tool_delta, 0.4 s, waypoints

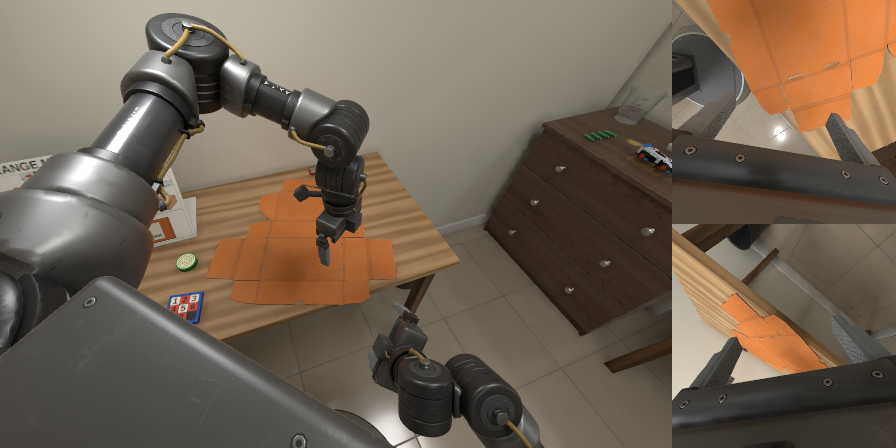R 107 601 213, -8 74 67, -43 58 -69, 110. L 9 523 395, 0 100 0, 53 0 85, 110. Base. Head 27 49. Camera 686, 0 76 65, 100 0 0

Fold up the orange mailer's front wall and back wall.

R501498503499499500500 L501503501501500500500 B571501513
